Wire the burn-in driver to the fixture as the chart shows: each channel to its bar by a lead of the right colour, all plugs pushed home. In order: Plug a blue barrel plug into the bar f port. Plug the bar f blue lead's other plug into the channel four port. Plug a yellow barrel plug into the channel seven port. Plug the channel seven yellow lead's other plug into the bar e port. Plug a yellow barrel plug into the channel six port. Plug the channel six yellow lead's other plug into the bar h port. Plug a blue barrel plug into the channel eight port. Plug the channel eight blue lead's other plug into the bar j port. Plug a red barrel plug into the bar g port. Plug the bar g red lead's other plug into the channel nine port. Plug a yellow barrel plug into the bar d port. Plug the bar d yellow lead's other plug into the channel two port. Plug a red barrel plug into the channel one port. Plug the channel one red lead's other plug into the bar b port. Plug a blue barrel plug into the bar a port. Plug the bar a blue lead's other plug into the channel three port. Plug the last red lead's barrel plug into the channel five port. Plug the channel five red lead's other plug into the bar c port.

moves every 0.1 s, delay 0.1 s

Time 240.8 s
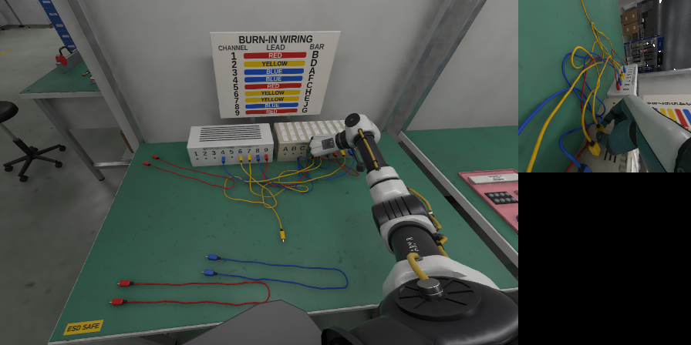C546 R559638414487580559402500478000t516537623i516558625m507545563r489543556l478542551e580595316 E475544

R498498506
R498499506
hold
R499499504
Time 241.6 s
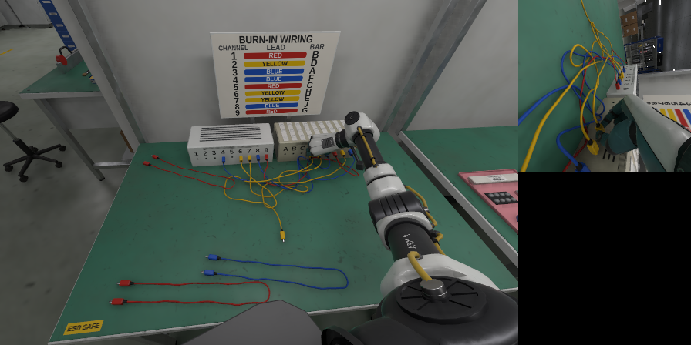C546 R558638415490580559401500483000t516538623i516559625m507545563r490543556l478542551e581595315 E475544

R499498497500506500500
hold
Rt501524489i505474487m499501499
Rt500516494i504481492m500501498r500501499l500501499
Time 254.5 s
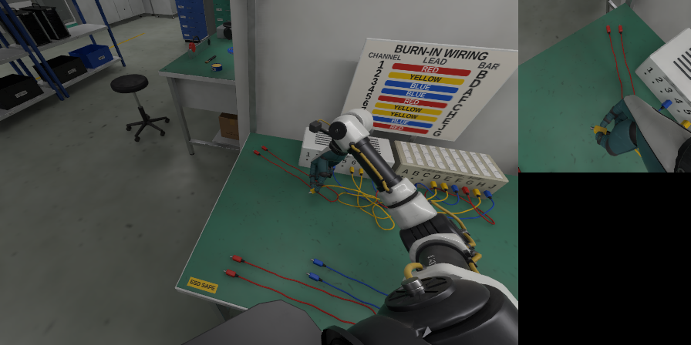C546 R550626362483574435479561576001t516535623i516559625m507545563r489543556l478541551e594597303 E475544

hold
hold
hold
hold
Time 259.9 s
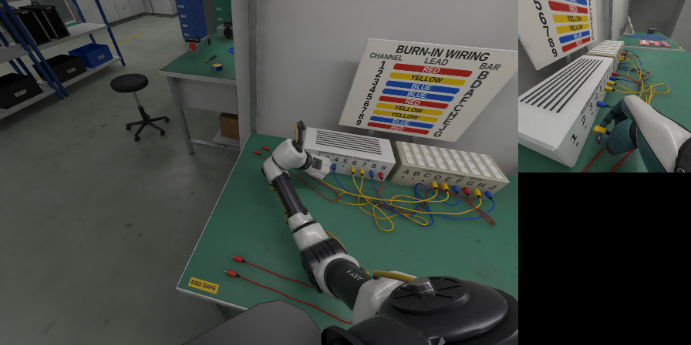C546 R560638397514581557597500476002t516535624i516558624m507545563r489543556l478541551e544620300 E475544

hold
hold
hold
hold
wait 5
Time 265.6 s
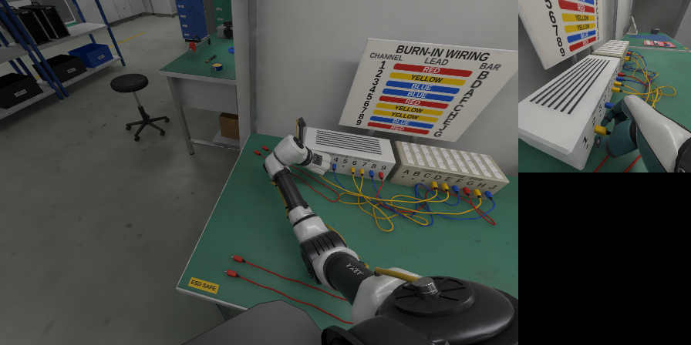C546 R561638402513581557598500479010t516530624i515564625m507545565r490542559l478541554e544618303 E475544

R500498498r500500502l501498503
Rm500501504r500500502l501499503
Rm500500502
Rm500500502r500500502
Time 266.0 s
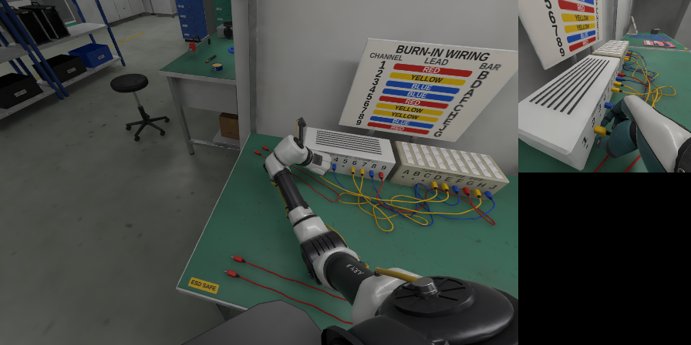C546 R561638402513581557598500478010t515529624i515564625m506544572r490541563l479539559e544618303 E475544

Rr500500502
hold
Rm500500501
R499497498t500498500i500503500r500499501
R498493496500501501500
R497488492500502501500t500498500
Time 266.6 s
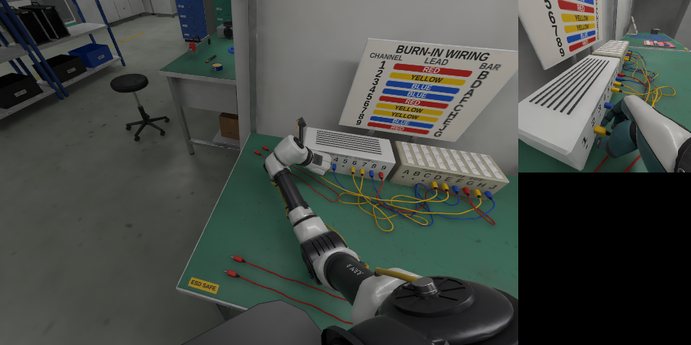C546 R561637401513581557598500478012t515528624i515566625m506544574r490540566l479539559e544618303 E475544

R496479488500504501500
R495472485500505501500
R496460487500505502500
R497453491499503502500
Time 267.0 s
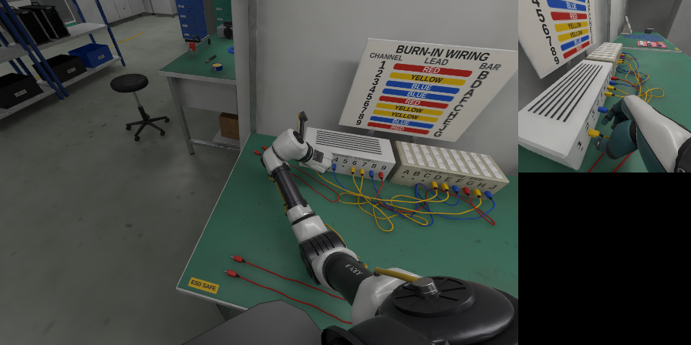C546 R560627397514582556596502473013t515527624i515566625m506544574r490540566l479539559e543617304 E475544

R501452501499499501500
R503459509500496500500
R505469514501495498500
R504480513501495497500
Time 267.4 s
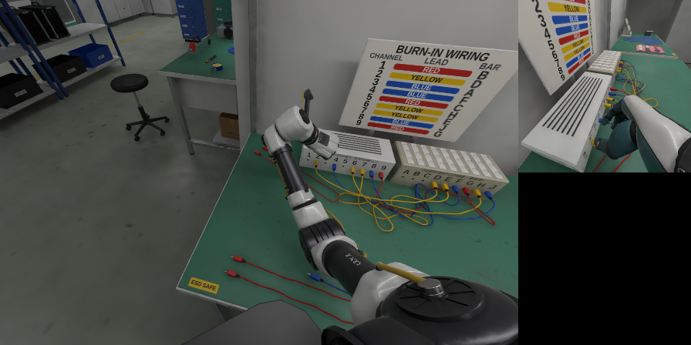C546 R561612399512582556597502476013t515527624i515566625m506544574r490540566l479539559e544612311 E475544

R502490508
R500495502
hold
hold
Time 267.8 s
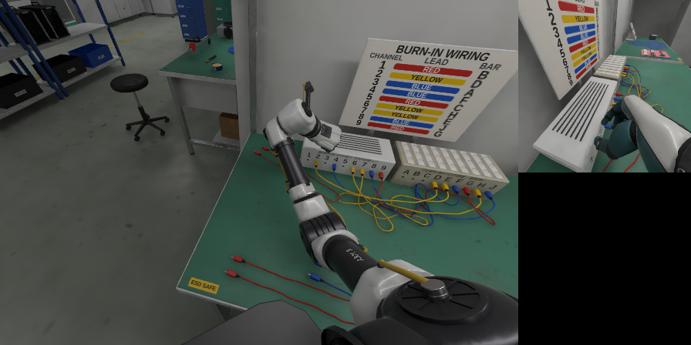C546 R561609402512581557598501478013t515527624i515566625m506544574r490540566l479539559e544611312 E475544

hold
B501504504
B504516516
B508531530
B511544542
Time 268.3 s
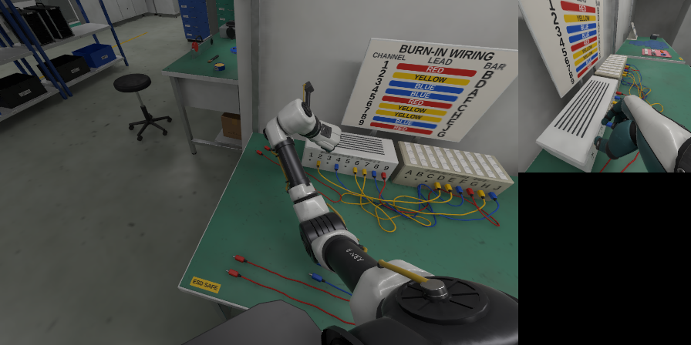C546 R560610401512581557598501479013t515527624i515566625m506544574r490540566l479539559e536611312 E475544

B512548546
B511545543
B509534533
B505518518
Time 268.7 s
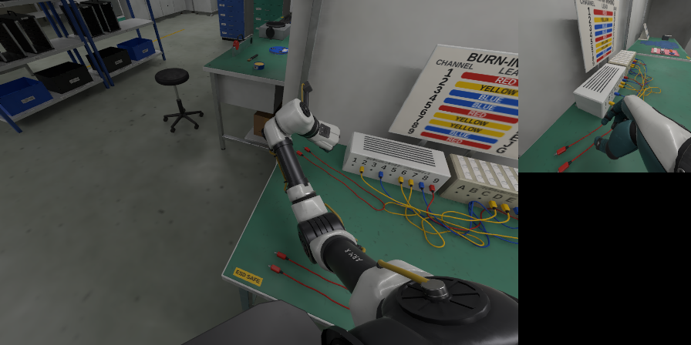C546 R562609401513581557598500478013t515527624i515566625m506544574r490540566l479539559e544611312 E475544

hold
hold
hold
hold
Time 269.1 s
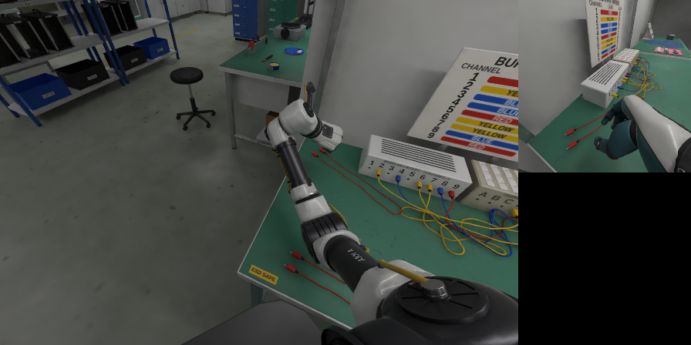C546 R562610402512581557598501478013t515527624i515566625m506544574r490540566l479539559e543611312 E475544

hold
hold
hold
hold
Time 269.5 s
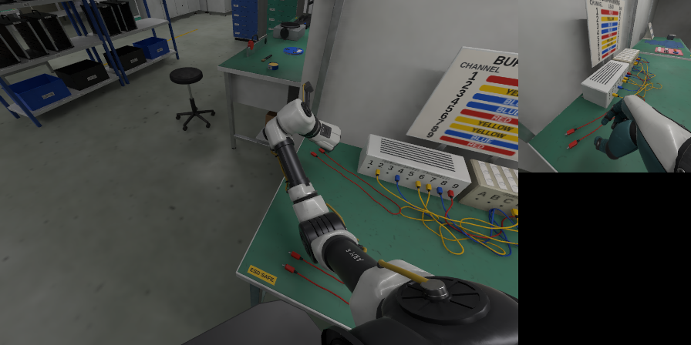C546 R561609402512581557598500478013t515527624i515566625m506544574r490540566l479539559e544611312 E475544

hold
hold
R501499501500501505500
R504502505500501509500
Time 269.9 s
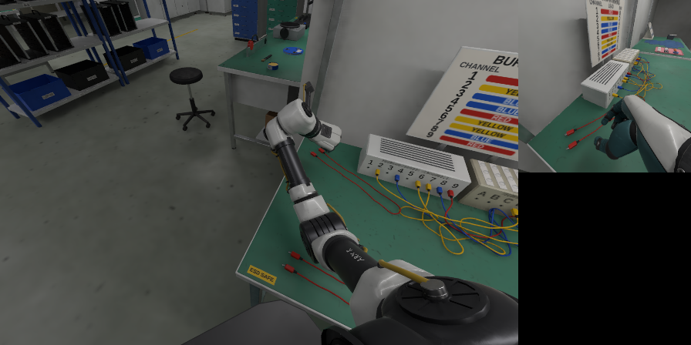C546 R561610402512581557598501478013t515527624i515566625m506544574r490540566l479539559e544611312 E475544

R513509511500495510500
R519518515500487508500
R518526511499479505500
R513531505499474501500
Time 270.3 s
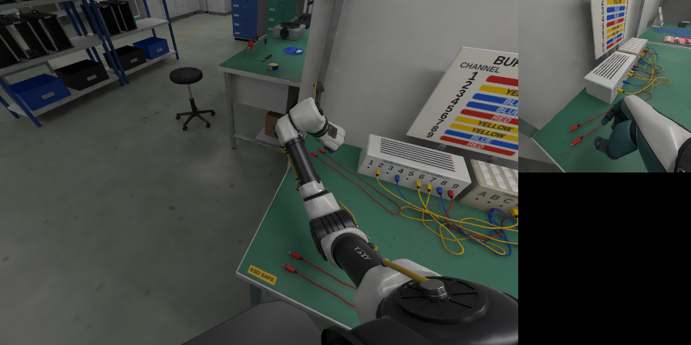C546 R566615407496582557598513488013t515527624i515566625m506544574r490540566l479539559e556610311 E475544

R509532506499473497500
R510529514500475495500
R515523525502478495500
R520519531504481495500
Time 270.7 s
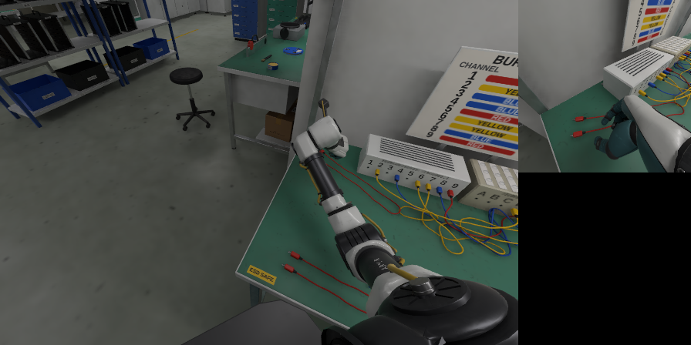C546 R569628411480583551597509522013t515527624i515566625m506544574r490540566l479539559e567612306 E475544

R520514530506484495500
R515511525506487496500
R509507517505490497500
R505504510503493497500
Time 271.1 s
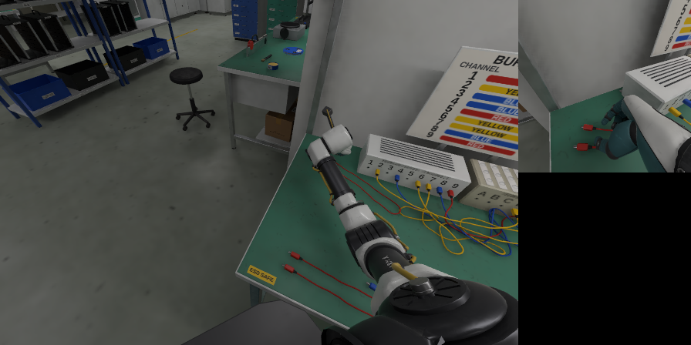C546 R576634423474582552591502542013t515527624i515566625m506544574r490540566l479539559e570609307 E475544

R502502504
hold
hold
hold
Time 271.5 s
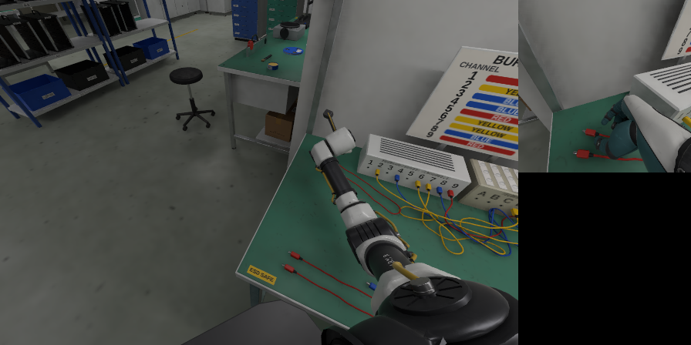C546 R577635425473581552589500546013t515527624i515566625m506544574r490540566l479539559e570609308 E475544

R500498499
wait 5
R499497499
hold
hold
hold
R498503505500498500500t500499500i500501500
R497509511500496500500
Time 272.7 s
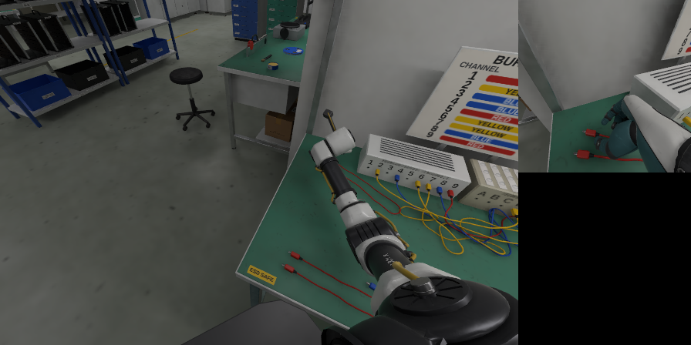C546 R576636427473581551588500547013t515527624i515567625m506544574r490540566l479539559e569609308 E475544

R496515515500493500500
R497518515501492500500
R498518511
R498516506
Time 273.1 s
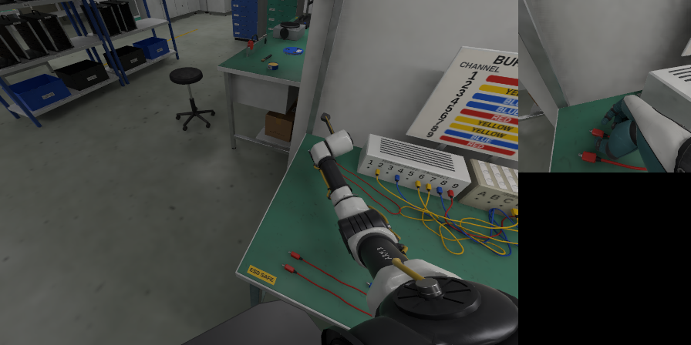C546 R576643432468581549584500554014t515526624i515567625m506544574r490540566l479539559e564606313 E475544

R498512502500500500500
R499508500
hold
R500500499
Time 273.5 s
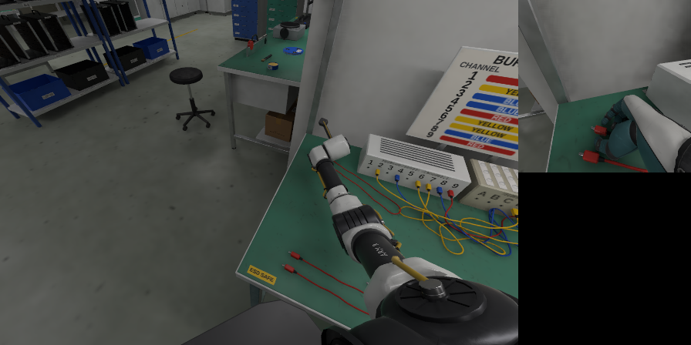C546 R575647433468581549584500554014t515526624i515567625m506544574r490540566l479539559e562606314 E475544

hold
Rt500503500i500498500
Rt500507498i500493498m500500498r500500499l500500499
Rt500512497i501488497m500500497r500500497l501500497
Rt500514496i501487496m500500497
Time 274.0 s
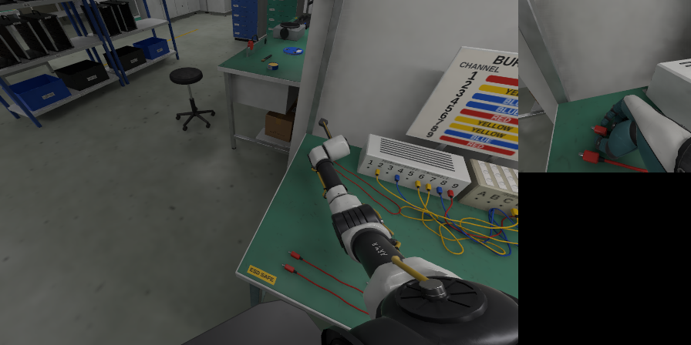C546 R575648433468581549584500554005t516533623i516560624m506544573r490540565l479539558e562606315 E475544

Rt500509498i501492498m500500497r500500497l501501497
Rt500504499i501497499m500500497r500500497l501501498
Rt500500501i500500501m500500497l500500498
Rm500500497r500500497l500500498
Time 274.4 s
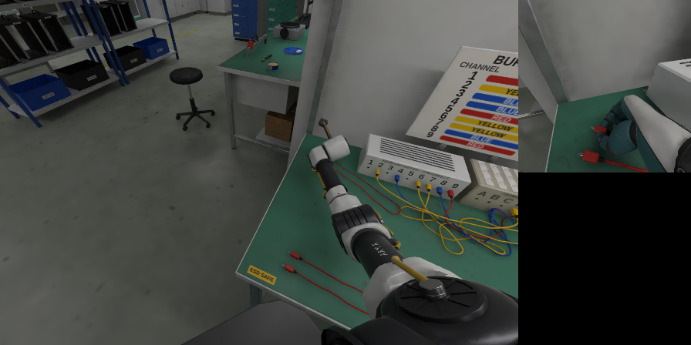C546 R575648433468581549584500554002t516535623i516560624m506544569r490540561l479540555e562606314 E475544

Rt500501500i500498500m500500497
Rt500503499i500496499m500500497r500501498l500501499
Rt500504499l500501499
Rr500501499
Rr500501499
hold
Ri501496499
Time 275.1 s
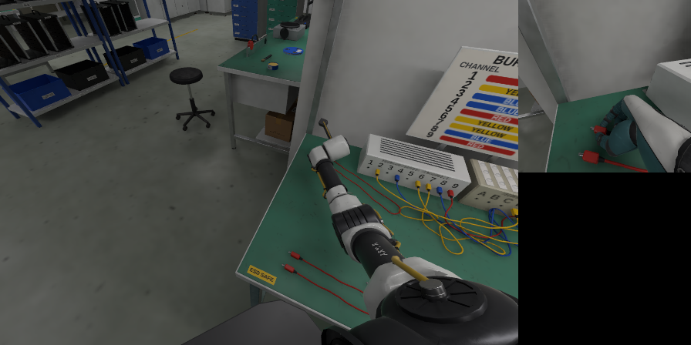C546 R575648433468581549584500554002t516535623i516559625m507544565r490542558l478541553e562606315 E475544

R499497498t500505499i501494498
R497495496500499499500t500508498i501492497m500501499r500501499
R495491492500499498500i501491497l500501499
R493485487499500496500t500509497m500501498r499501498
R490480481498500496500t501509498l500501499
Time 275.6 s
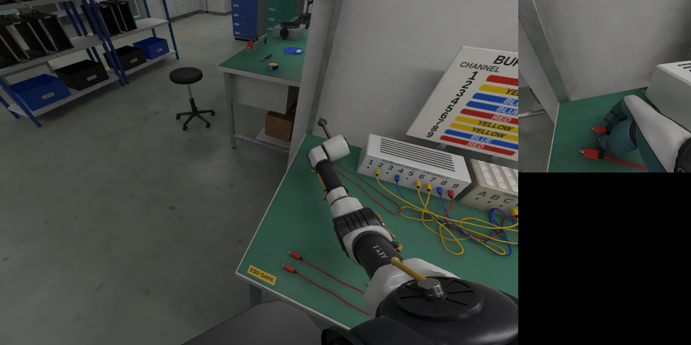C546 R574645430470582549584498555002t515535623i516558624m507545564r490543557l478542552e563608312 E475544

R486474472498501495500
R485471463498502496500t502511496i502489496
R485469454497505498500t502514495i503486495
R489469449497509500500t502516494i503484494
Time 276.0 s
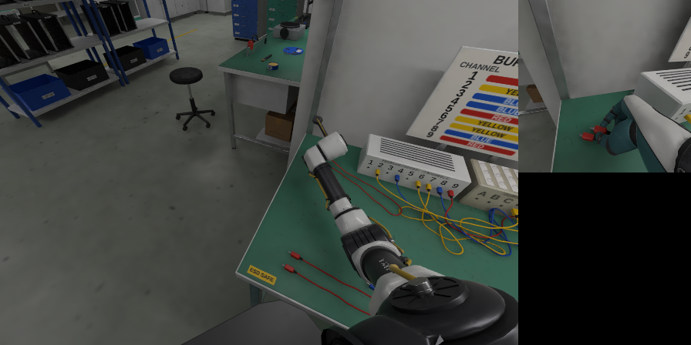C546 R569635417476585547585495552001t516536623i516559624m507545563r489543556l478542551e569614302 E475544

R499471449497514502500t502518493i503482492
R510474452498519503500t502520492i503479491
R521480459498524504500t502521491
R530486465498527504500
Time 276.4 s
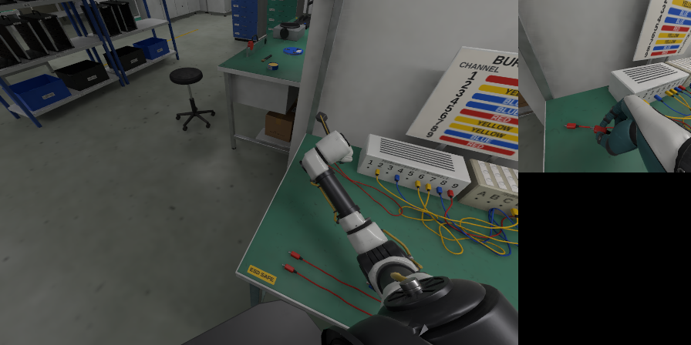C546 R572626399485585550595499530001t516536623i516558624m507545563r489543556l478542551e578615295 E475544

R536492472499528502500
R540496476500529500500
R541500478501529499500
R542504481502529498500
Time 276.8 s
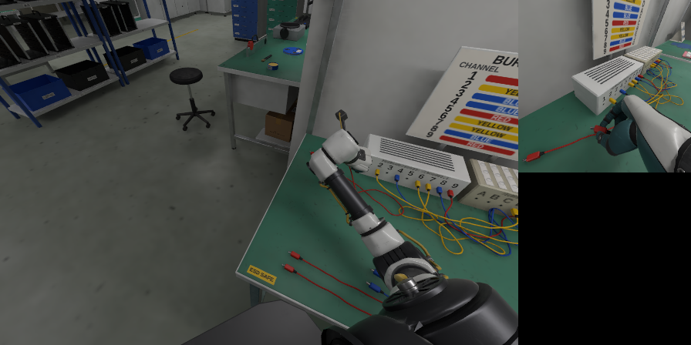C546 R588624389503585553600501492000t516537623i516558624m507545563r489543556l478542551e585611294 E475544

R540511486504527497500
R537516492505524496500t502517493i503481492
R528522501504516497500t502515495i503483494
R519524509503509499500t501507498i501491497m500500499r500501499l500500499
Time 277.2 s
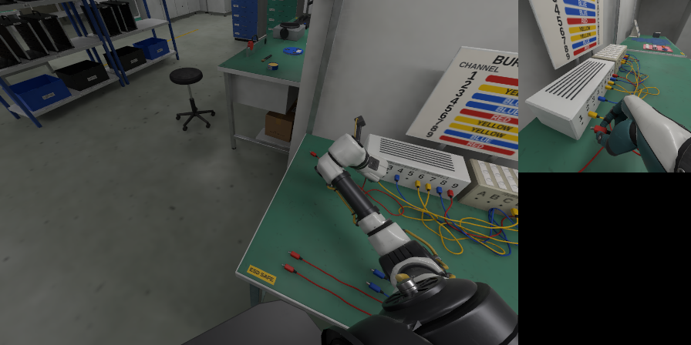C546 R603631387523581553592499462001t516536623i516558625m507545563r489543556l478542551e585611295 E475544

R510520511t501508498i502490497
R505513508t501512496i502488495
R502506504500499500500t501515494i502486494l501500500
Rt501509497i501492497
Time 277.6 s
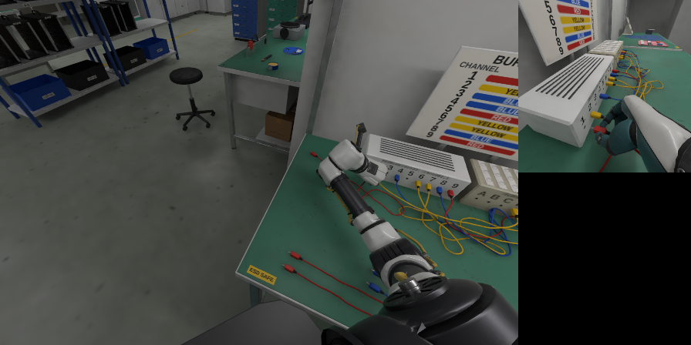C546 R607637390524581554591500459001t516535624i516558624m507545562r490544555l478542550e581612296 E475544

hold
hold
Rm500500501
R499498499
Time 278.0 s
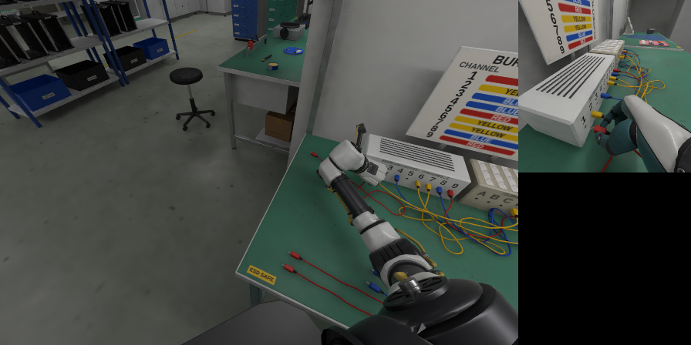C546 R607637390524581554591500460002t517535624i516558624m507545563r490544555l478542550e581612296 E475544

hold
hold
hold
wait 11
Rt499509497
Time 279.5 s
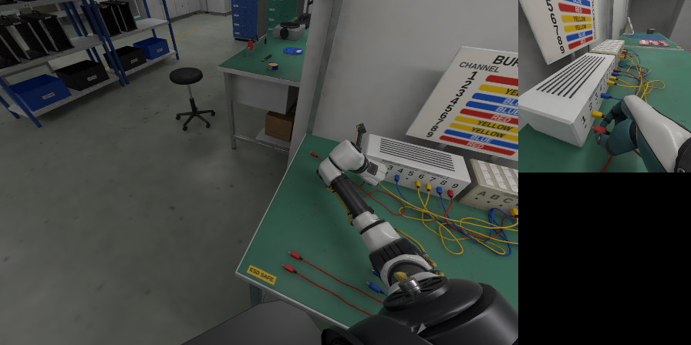C546 R607637390524581554591500460002t517535624i516558624m507545563r490544555l478542550e581612296 E475544

hold
R500498500
R501499503500499500500
R502499504500498501500
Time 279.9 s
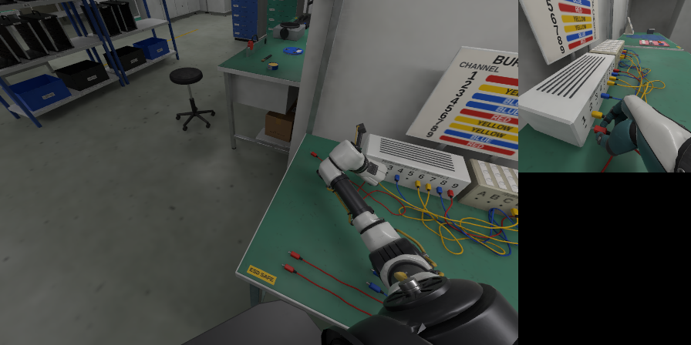C546 R607638391524581554592500460002t516535623i516559624m507545563r490544555l478542550e581612297 E475544

R502499504
R502498503
R501498503
R500498503
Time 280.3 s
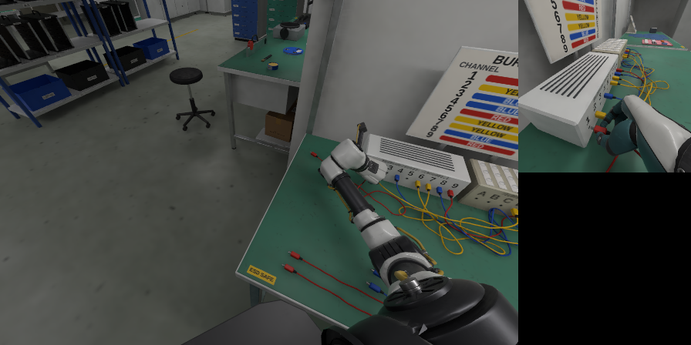C546 R608638393522581554592500461002t516535623i516559624m507545563r490544555l478542550e581611298 E475544

R500498502
R501498502
R501498502
R501498502t501509497i502490497
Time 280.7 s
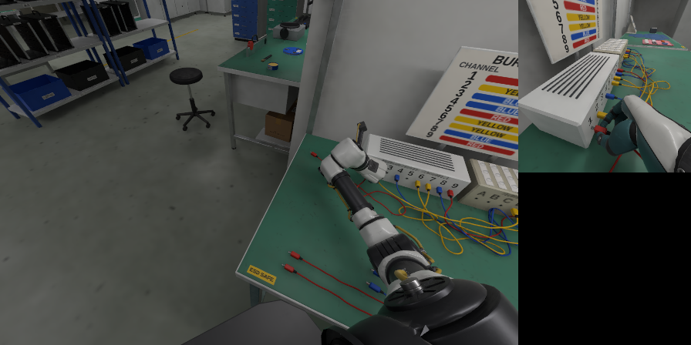C546 R608638394522581554592500461002t515536623i516559624m507545563r490544555l478542550e580611299 E475544

Rt502512496i502487495
R500498501t502514495i502485494
Rt502517494i503482493
Rt503519493i504481492
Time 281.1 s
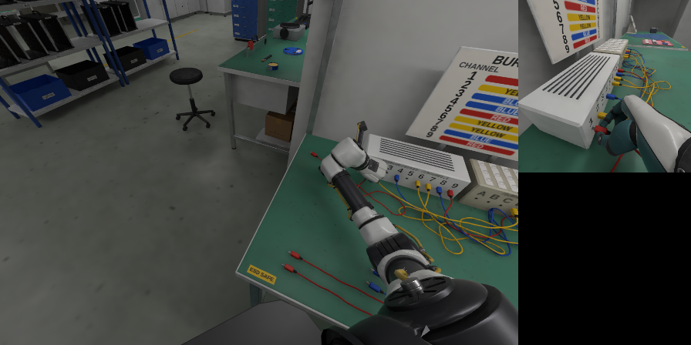C546 R608638394522581554592500461001t515536623i516558624m507545563r490544555l478542550e580611299 E475544

Rt504524490i505476489r500500501
R500498502501503499500t504530486i505470485
R499498504501506499500t505530485i505469483
R498499505500507500500t506531485
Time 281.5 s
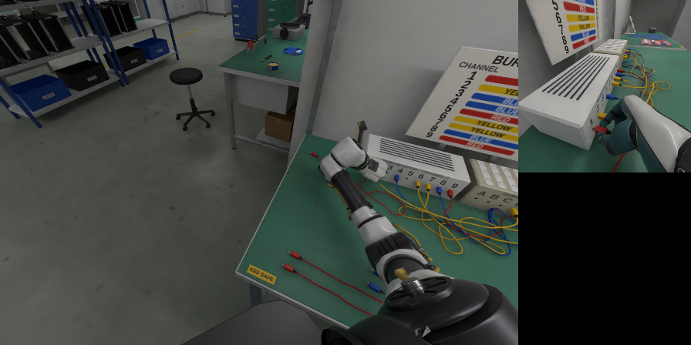C546 R608637395525581553591500458000t514537623i516558624m507545563r490543556l478542551e578611301 E475544

R499499505500506500500
R500499505501504500500
R501499506501502500500
R501499506
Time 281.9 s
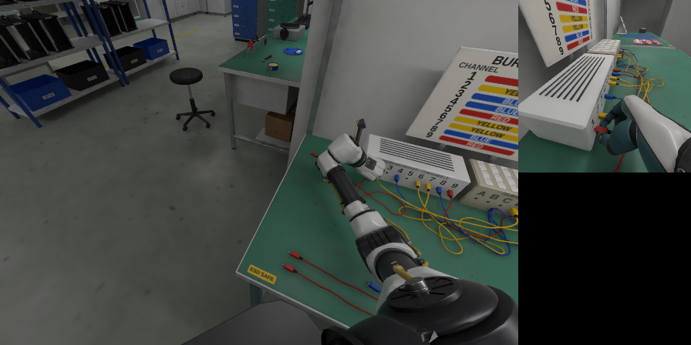C546 R609638396528581552588500452000t513537623i516558624m507545563r490543556l478542551e575610304 E475544

R501499506
hold
hold
R500499501501497500500t509531485
